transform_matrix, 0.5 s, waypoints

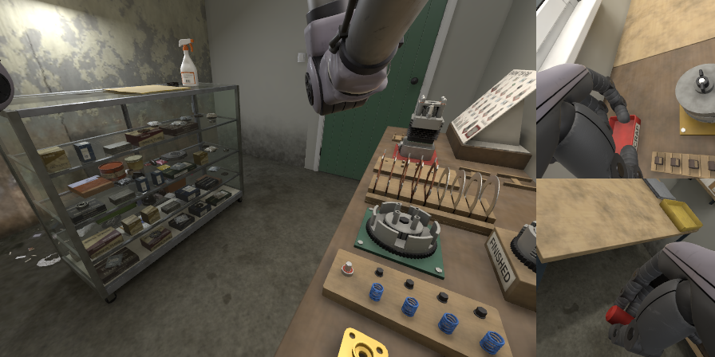R 432 -315 1051, 0 0 -100, 100 0 0, 14, tips 15 31 124, 22 60 125, 5 60 125, -12 43 55, -28 40 51. L 431 315 1052, 0 0 -100, -100 0 0, 13, tips 15 -27 109, 23 -66 110, 5 -43 74, -11 -40 66, -27 -37 59. Base. Camera 443 185 1143, -89 2 -46, 2 100 1
right matrix: -0.001 1.000 -0.004 0.432 1.000 0.001 0.001 -0.315 0.001 -0.004 -1.000 1.051; gripper: 0.014; thumb: 0.015 0.031 0.124; index: 0.022 0.060 0.125; middle: 0.005 0.060 0.125; ring: -0.012 0.043 0.055; little: -0.028 0.040 0.051
left matrix: 0.003 -1.000 -0.002 0.431 -1.000 -0.003 -0.003 0.315 0.003 0.002 -1.000 1.052; gripper: 0.013; thumb: 0.015 -0.027 0.109; index: 0.023 -0.066 0.110; middle: 0.005 -0.043 0.074; ring: -0.011 -0.040 0.066; little: -0.027 -0.037 0.059
base: 0.000 0.000 0.000

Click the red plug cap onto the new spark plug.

right matrix: -0.001 1.000 -0.004 0.432 1.000 0.001 0.003 -0.315 0.003 -0.004 -1.000 1.051; gripper: 0.000; thumb: 0.016 0.047 0.119; index: 0.021 0.052 0.123; middle: 0.005 0.053 0.122; ring: -0.012 0.042 0.056; little: -0.027 0.040 0.051
left matrix: 0.003 -1.000 -0.003 0.431 -1.000 -0.003 -0.002 0.315 0.002 0.003 -1.000 1.052; thumb: 0.015 -0.027 0.108; ring: -0.012 -0.040 0.065; little: -0.027 -0.038 0.059
base: -0.105 0.127 0.209
